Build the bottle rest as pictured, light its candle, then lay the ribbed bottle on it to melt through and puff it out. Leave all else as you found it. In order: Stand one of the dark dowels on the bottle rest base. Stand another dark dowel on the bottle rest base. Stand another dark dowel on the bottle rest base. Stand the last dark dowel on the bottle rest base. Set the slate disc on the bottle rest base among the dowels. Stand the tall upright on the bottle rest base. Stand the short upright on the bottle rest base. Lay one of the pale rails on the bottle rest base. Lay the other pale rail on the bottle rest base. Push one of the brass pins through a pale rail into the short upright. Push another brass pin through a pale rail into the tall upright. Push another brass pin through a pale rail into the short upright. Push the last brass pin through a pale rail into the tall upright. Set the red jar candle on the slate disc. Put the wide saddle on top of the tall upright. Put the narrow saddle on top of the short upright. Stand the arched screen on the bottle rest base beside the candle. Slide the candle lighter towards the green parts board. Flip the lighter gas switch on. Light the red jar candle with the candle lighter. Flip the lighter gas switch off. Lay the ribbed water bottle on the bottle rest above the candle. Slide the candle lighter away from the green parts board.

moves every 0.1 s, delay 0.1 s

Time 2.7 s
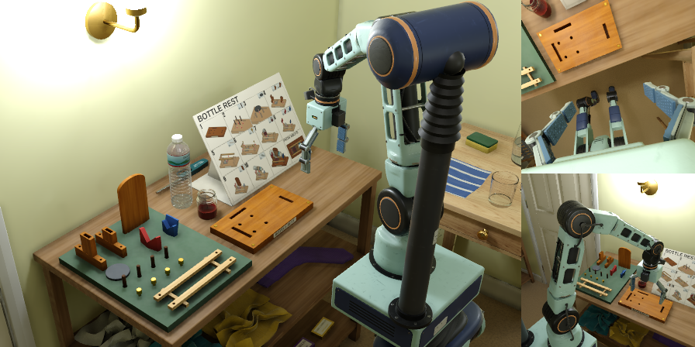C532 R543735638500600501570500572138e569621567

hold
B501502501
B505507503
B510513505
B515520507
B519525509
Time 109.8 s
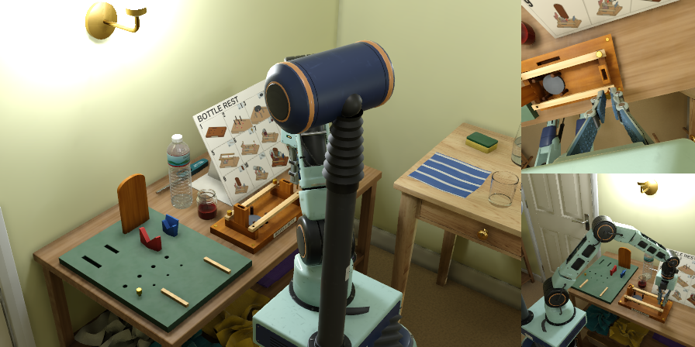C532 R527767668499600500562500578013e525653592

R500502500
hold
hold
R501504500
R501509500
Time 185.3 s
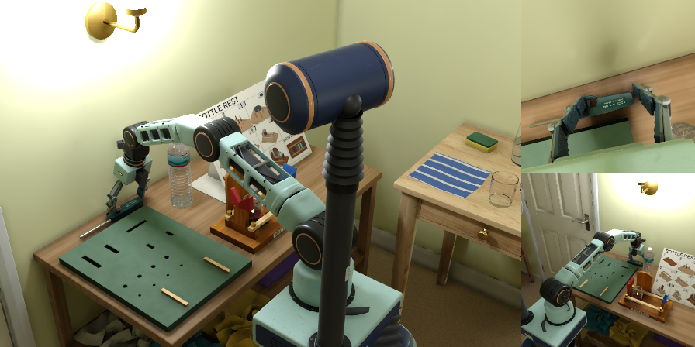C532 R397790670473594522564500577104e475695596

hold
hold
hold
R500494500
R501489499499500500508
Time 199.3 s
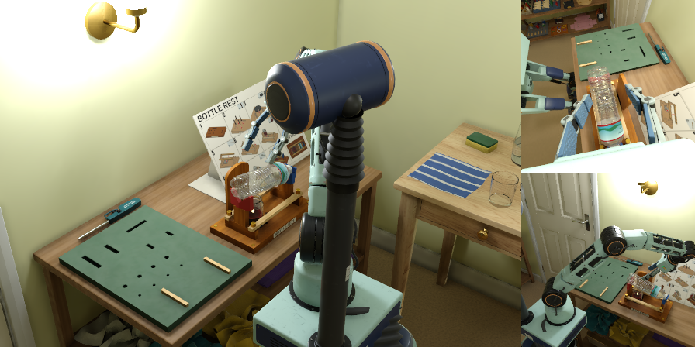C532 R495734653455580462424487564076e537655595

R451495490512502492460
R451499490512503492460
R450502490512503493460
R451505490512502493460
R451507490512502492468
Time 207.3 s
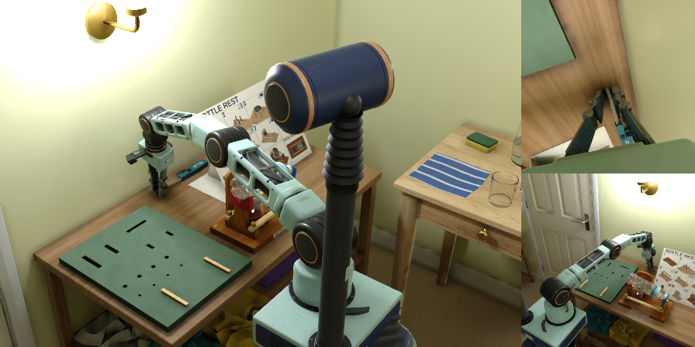C532 R420787687492597525426478563020e481702604

R504466479497499499540
R505463469495499498540
R507466463494499498529
R508471458493499498500
R510474456493499498500
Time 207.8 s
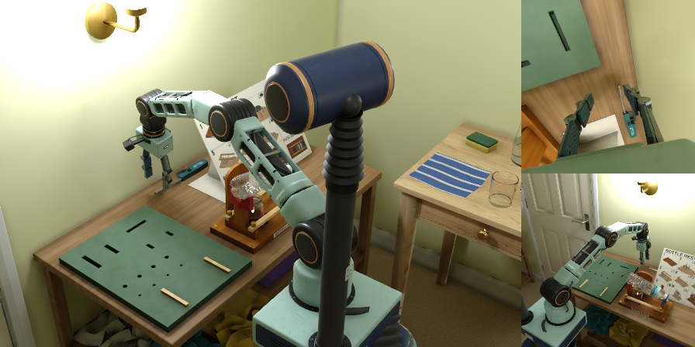C532 R423769670495598517424485563070e486679596

R510479454493499497500e508465479
R511483452493499497500
R512486453493499498500
R513487453493499498500
R511489458494499498500
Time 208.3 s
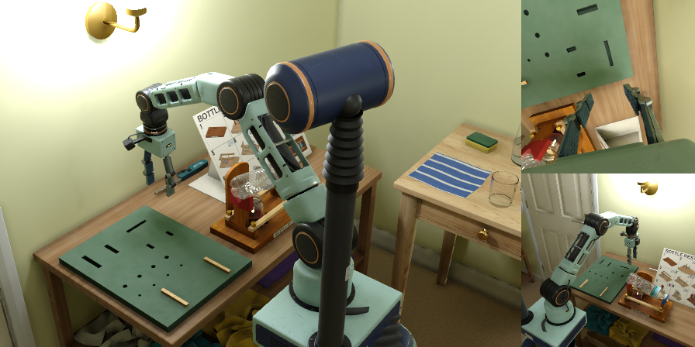C532 R429759644498600506422495563070e492660585

R508491464495499498500
R506494475496500498500
R504496485
R502499494
R500500498
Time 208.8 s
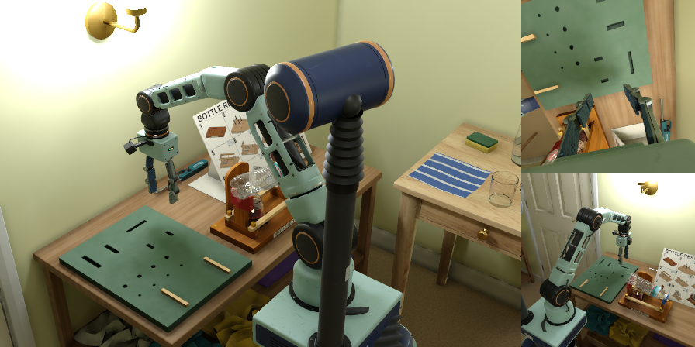C532 R432756632500600501422499562070e495654579

hold
hold
hold
hold
hold
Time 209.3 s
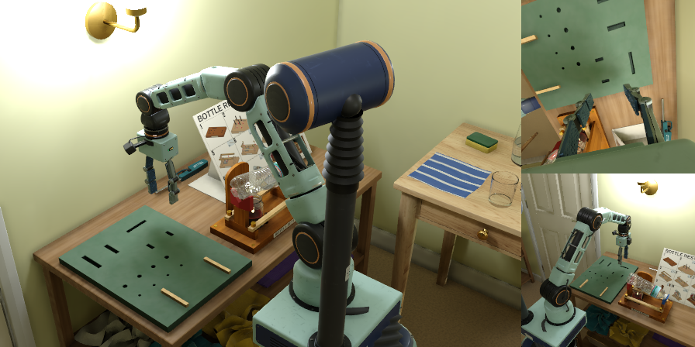C532 R432756632500600501422500563070e495654579

hold
hold
hold
hold
hold
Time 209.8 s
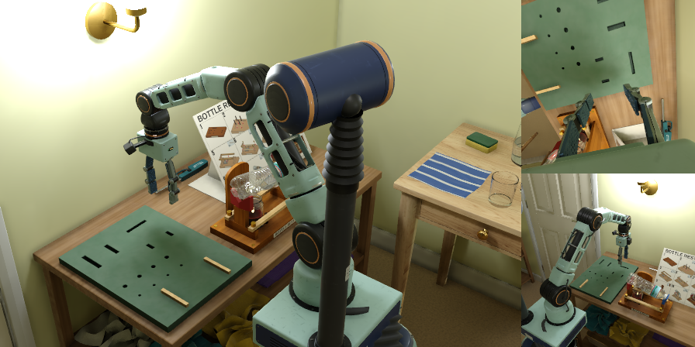C532 R432756632500600501422500563070e495654579

hold
hold
hold
hold
hold
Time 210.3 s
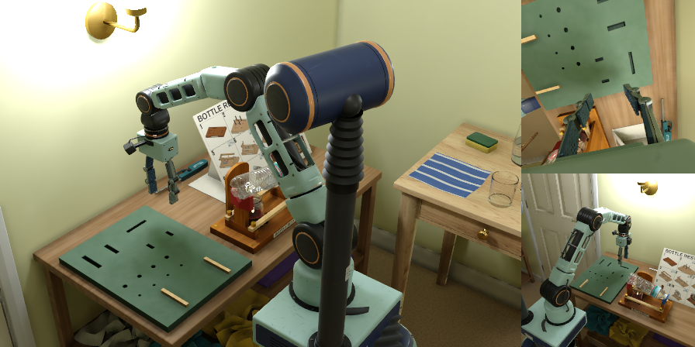C532 R432756632500600501422500563070e495654579

hold
hold
hold
hold
hold
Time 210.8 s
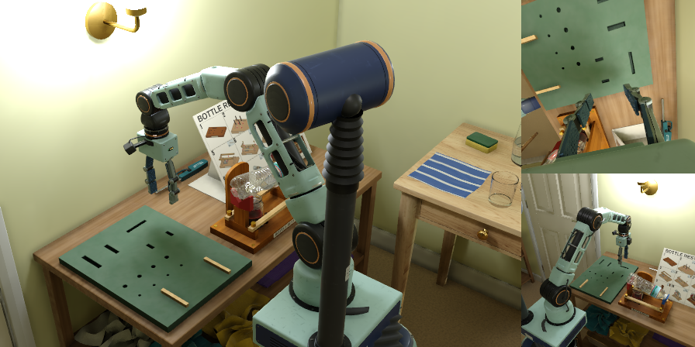C532 R432756632500600501422500563070e495654579

hold
hold
hold
hold
hold
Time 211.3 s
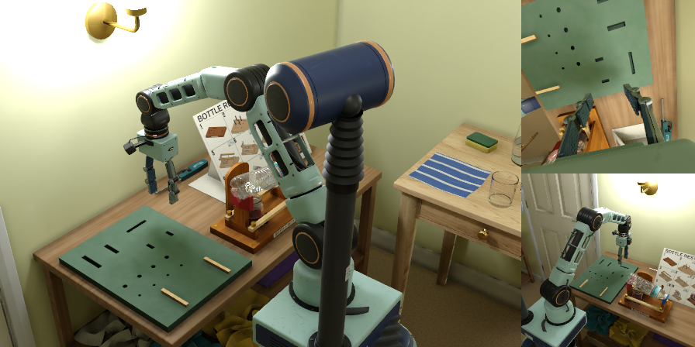C532 R432756632500600501422500563070e495654579

hold
hold
hold
hold
hold
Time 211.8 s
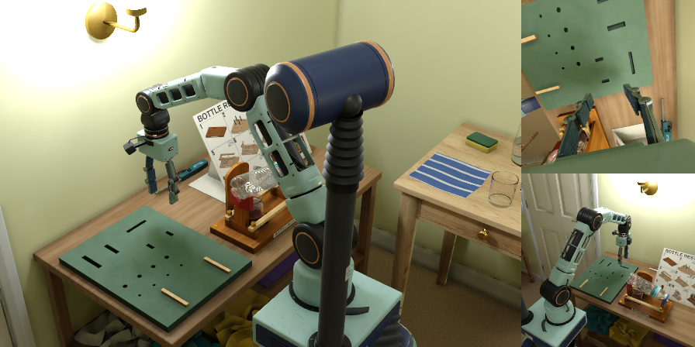C532 R432756632500600501422500563070e495654579

hold
hold
hold
hold
hold
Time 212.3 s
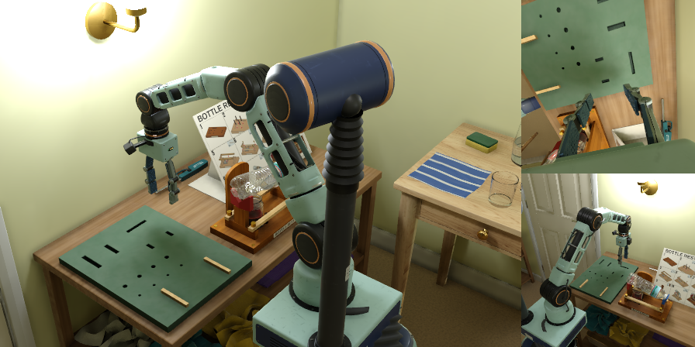C532 R432756632500600501422500563070e495654579

hold
hold
hold
hold
hold
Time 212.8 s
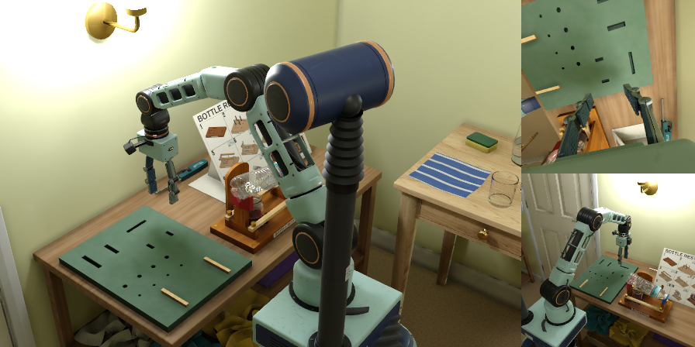C532 R432756632500600501422500563070e495654579

done
